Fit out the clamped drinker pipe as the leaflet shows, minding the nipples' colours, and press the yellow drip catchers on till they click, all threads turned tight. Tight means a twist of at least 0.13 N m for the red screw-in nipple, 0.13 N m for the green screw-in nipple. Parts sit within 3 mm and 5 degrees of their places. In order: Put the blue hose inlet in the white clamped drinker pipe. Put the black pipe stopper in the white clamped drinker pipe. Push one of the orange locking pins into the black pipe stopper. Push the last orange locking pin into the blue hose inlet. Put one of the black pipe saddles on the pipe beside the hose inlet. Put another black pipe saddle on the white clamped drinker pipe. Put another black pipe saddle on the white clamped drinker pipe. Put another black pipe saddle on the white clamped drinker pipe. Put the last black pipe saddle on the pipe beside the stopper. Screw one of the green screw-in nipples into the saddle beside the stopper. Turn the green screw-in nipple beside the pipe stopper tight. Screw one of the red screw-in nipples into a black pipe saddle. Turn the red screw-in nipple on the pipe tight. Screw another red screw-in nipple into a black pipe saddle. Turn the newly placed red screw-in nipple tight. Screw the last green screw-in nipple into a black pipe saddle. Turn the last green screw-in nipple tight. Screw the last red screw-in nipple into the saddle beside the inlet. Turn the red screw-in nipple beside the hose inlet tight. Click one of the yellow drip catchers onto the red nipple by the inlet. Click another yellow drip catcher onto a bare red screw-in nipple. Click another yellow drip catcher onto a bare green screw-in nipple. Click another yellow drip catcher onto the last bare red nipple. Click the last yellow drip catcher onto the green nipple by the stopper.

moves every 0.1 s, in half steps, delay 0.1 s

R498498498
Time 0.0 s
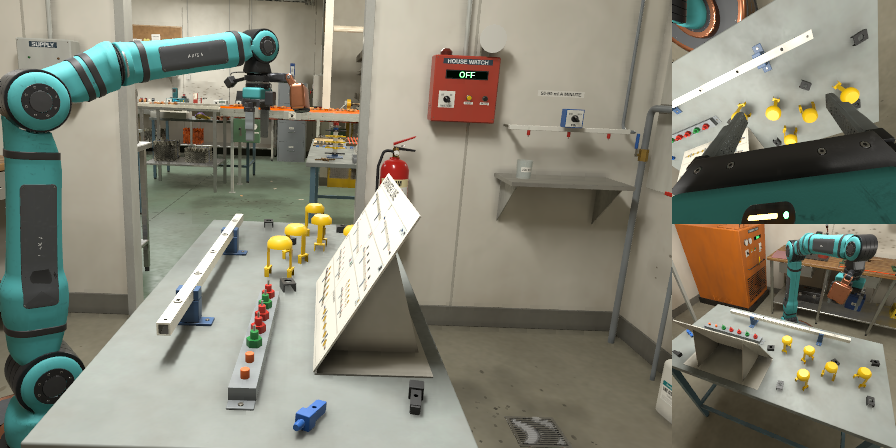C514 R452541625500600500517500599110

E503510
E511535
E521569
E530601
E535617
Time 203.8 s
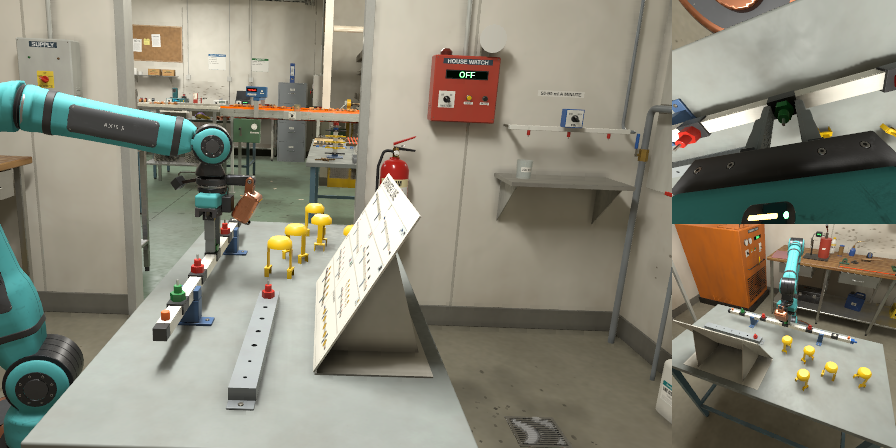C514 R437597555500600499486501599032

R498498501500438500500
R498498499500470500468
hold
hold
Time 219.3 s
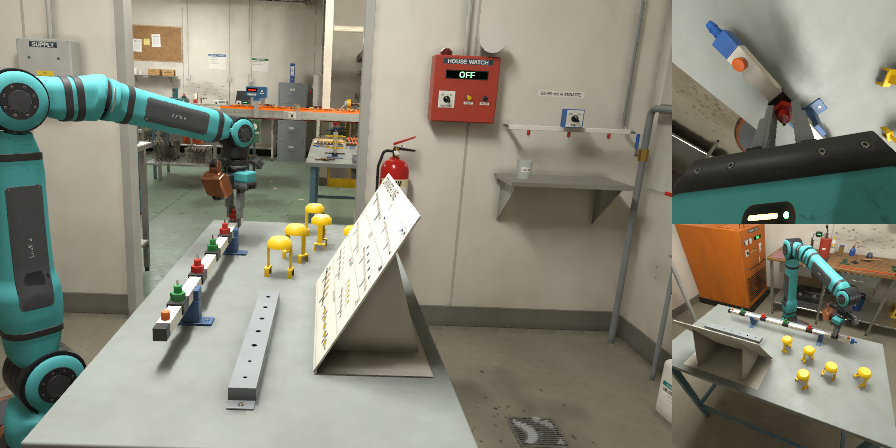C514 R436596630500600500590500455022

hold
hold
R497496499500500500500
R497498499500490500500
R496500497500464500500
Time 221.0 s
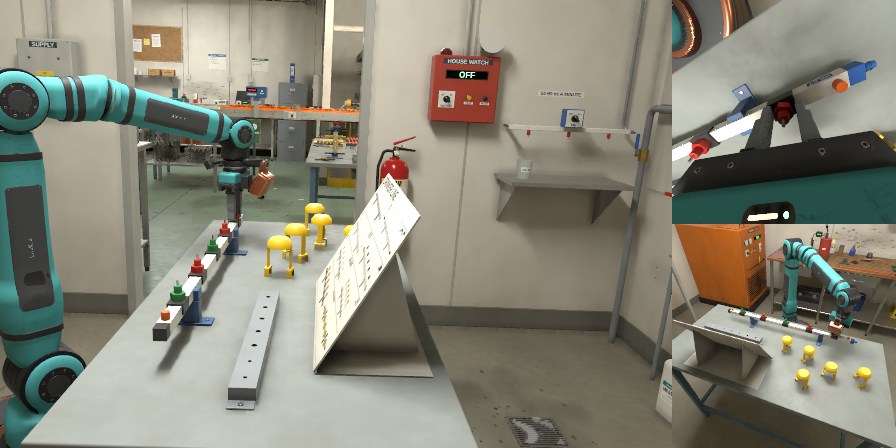C514 R436597630500600500501500600032

R498498498500354500500
R499498498502354501500
R498498499502354501500
R498498499500354500500
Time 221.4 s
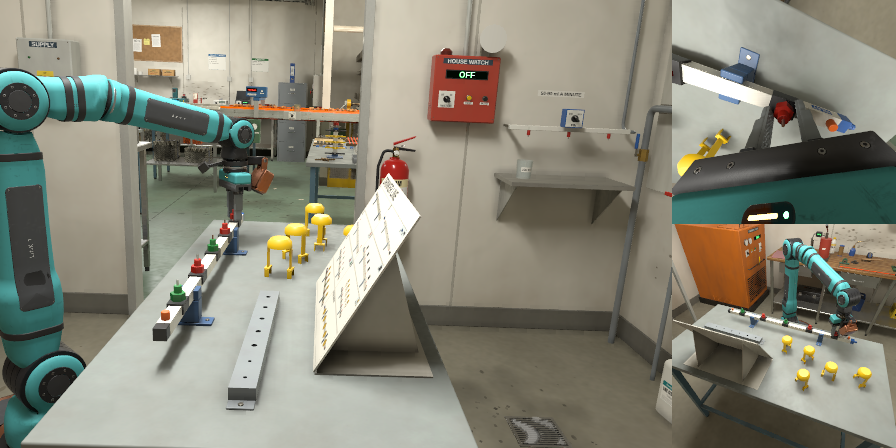C514 R436597630500600500428500569032

R497498500500354500500
R497498499500354500500
R498496499500356500500
R498496498500356500500
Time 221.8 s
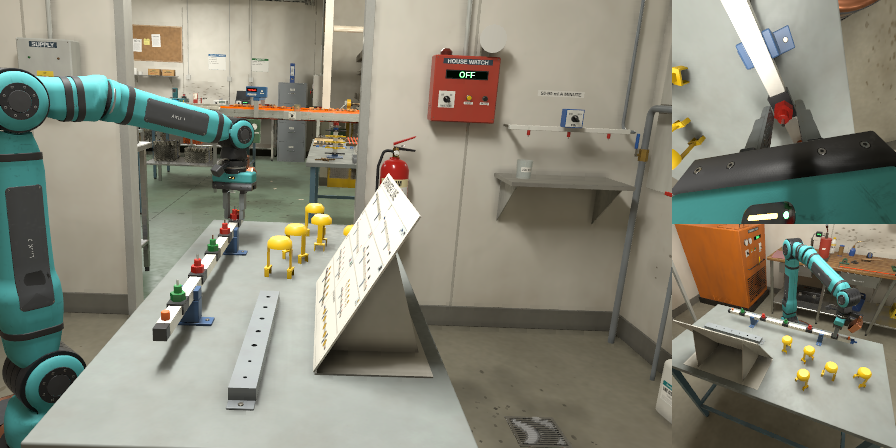C514 R436597630500600499400500495032

R498496498500354500500
R499498497500354500500
R498498499500354500500
R499498499500360500500
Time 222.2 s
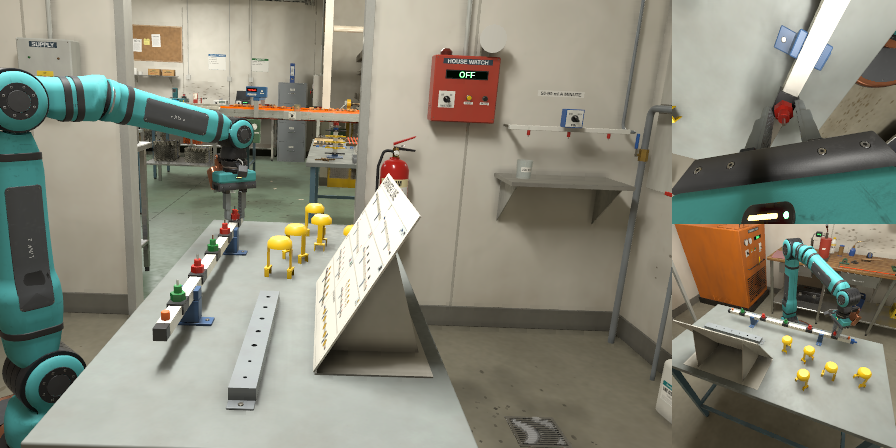C514 R436597630501600500435500424032

R497498499500374500500
R497498499500398500500
R498498498500436500500
R498496498500468500468
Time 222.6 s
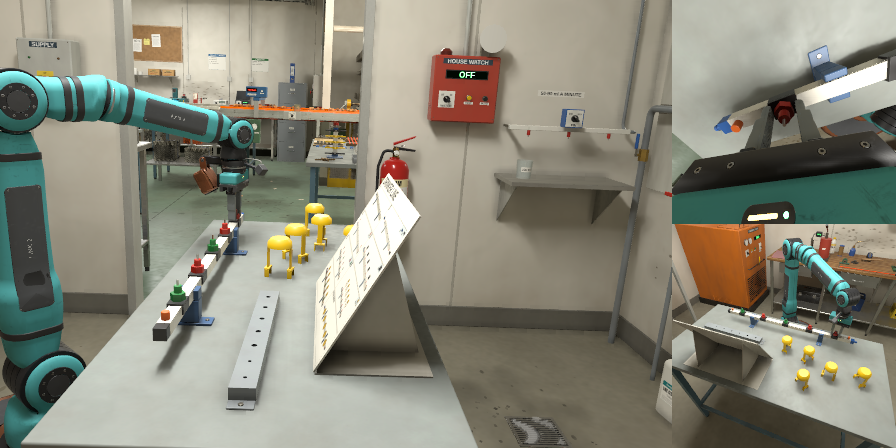C514 R436597630500600500498500400032

hold
hold
hold
R498498500500510500500
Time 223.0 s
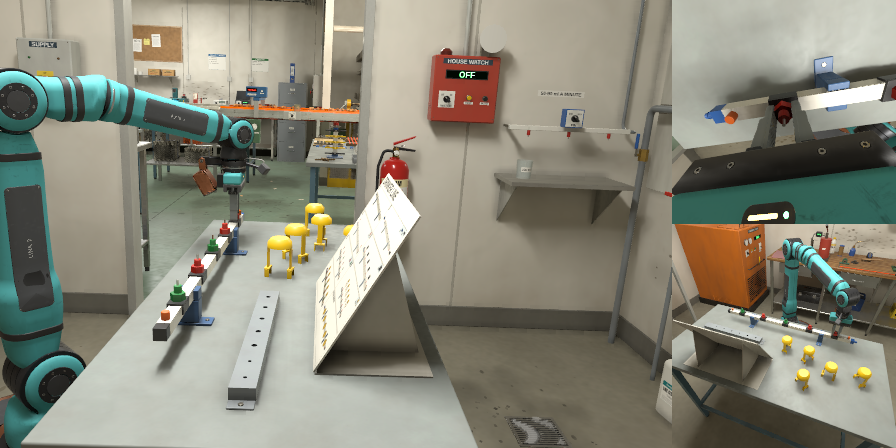C514 R436597629500600500507500400022

R498498500500534500500
R498498500500568500500
R498498500500602500500
R498498500500626500500
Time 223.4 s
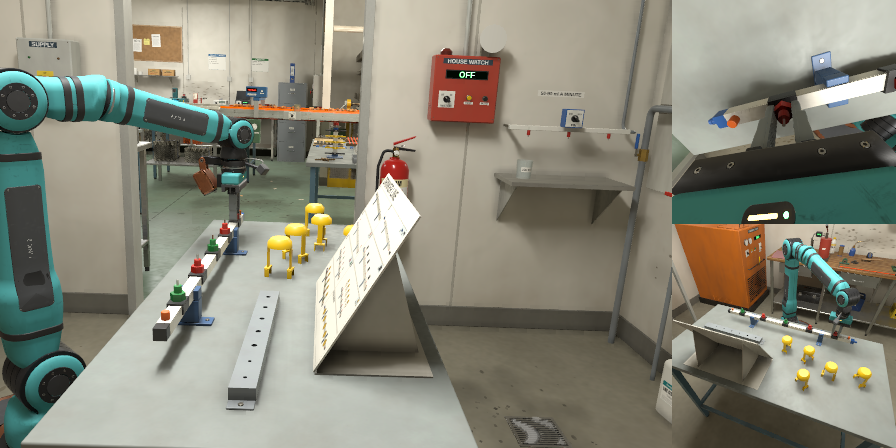C514 R436597630500600500485500401022

R498498499500640500500
R497498499500646500500
R497496499500648500500
R497496500500646500500
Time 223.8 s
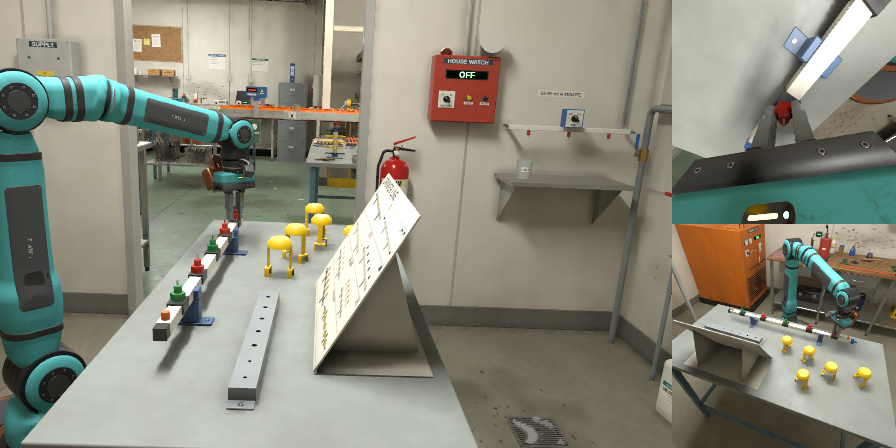C514 R436597630500600500421500439022

R498496499500646500500
R496496499500646500500
R496496499500646500500
R496496498500646500500
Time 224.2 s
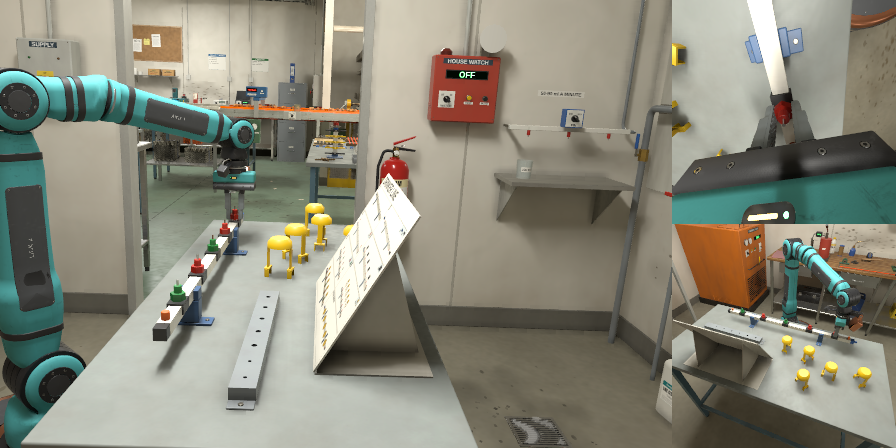C514 R436597630500600499401500516022

R498496499500646500500
R497496499500646500500
R497496500500646500500
R496496499500646500500
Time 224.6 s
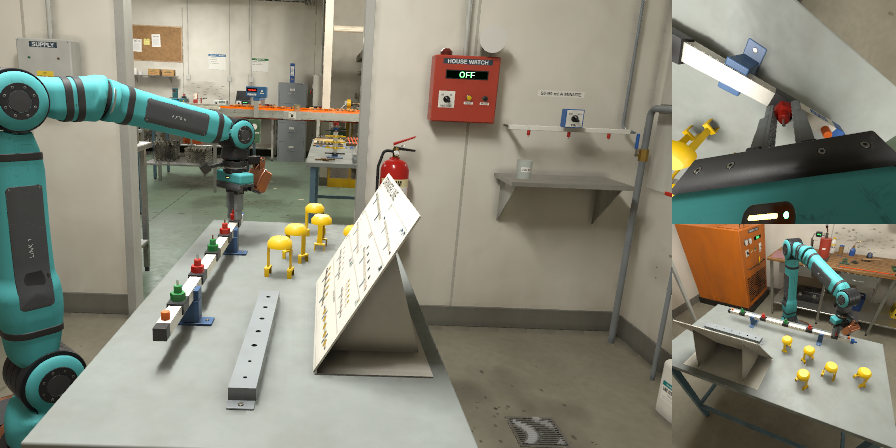C514 R436597630500600500444500583022

R496496500500646500500
R496496499500646500500
R496496500500646500500
R496496501500646500500
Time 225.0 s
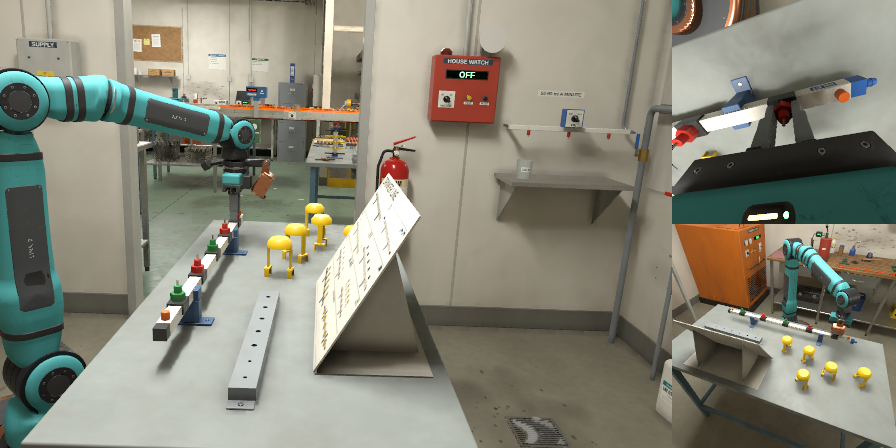C514 R436597629500600500523500597022

R496496499500646500500
R496496500500646500500
R497496500500646500500
R497496500500646500500
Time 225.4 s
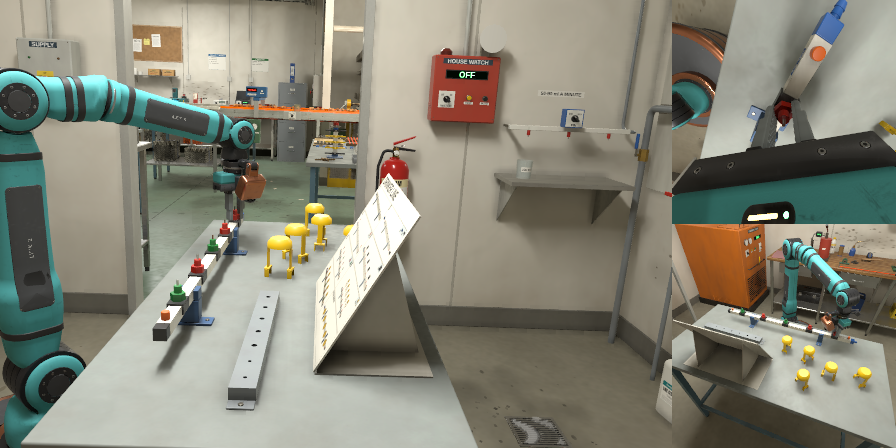C514 R436597629500600500587500550022

R497496501500642500500
R496496501500628500500
R496496500500606500500
R496496501500568500500
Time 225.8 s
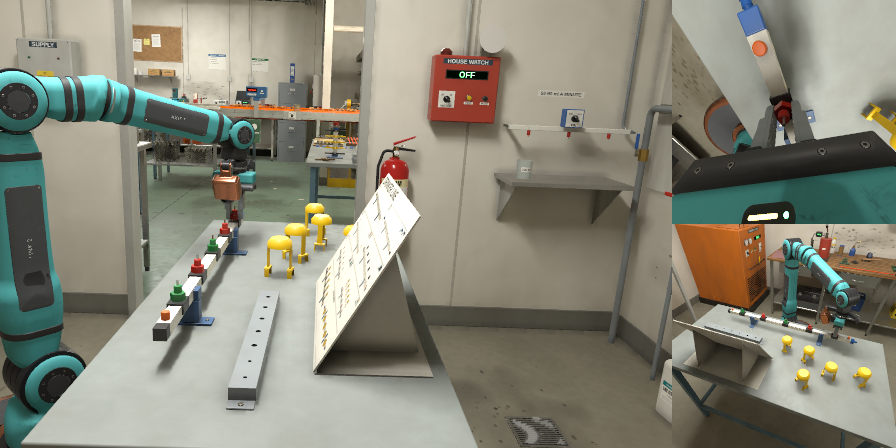C514 R436597629500600500597500476022

hold
R498496501500512500500
hold
hold
